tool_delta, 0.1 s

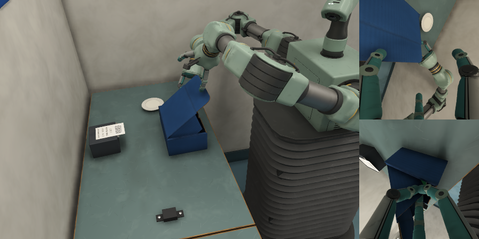R -15 684 1078, -31 72 -62, 95 17 -27, 1, tips 0 -8 146, 5 1 145, -11 6 150. L 41 511 996, -23 76 61, -86 -45 24, 142, tips 0 82 147, 71 -41 146, -71 -42 147. Base. Camera 796, -4 60 80, 100 7 0

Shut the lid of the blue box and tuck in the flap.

R500501500500500500499t500505497i493498495m514492490 L499495503t500500500i501500500m500500500 B500500500
